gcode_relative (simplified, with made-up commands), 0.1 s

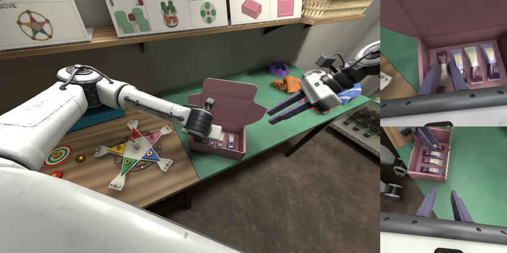R 574 -163 941, -4 51 -86, 100 4 -3, 40. L 494 79 822, 52 2 -86, 4 -100 0, 32. Base. Head 18 49. Camera 144 25 1280, 63 21 -75, 32 -95 0

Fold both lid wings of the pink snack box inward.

T2 G91 G1 X-3.0 Y1.1 Z22.5 A-0.1 B0.2 C-0.3 S31.6
